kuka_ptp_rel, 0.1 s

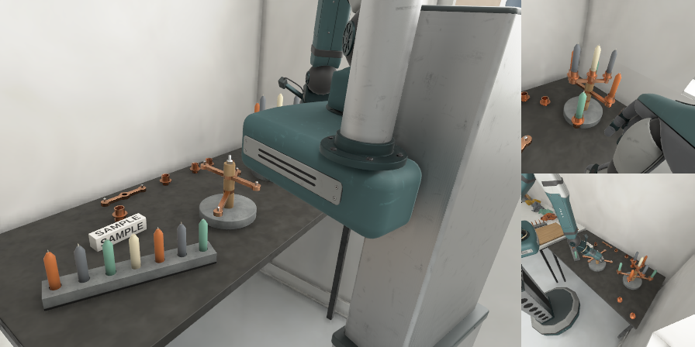R joints 33 39 134 -36 36, 472 -225 1034, 35 20 -92, 49 -87 0, 29, tips 15 16 124, 15 77 125, 6 43 74. Torso joints 841. Base. Camera -274 479 1342, 72 -57 -40, -60 -80 7

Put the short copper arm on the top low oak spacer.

PTP_REL {A1 -0.08, A2 0.05, A3 -0.09, A4 0.06, A5 0.04}
GRIP(29.6)
SET_base({forward 9.4, left 0.1, turn_left 1.79})
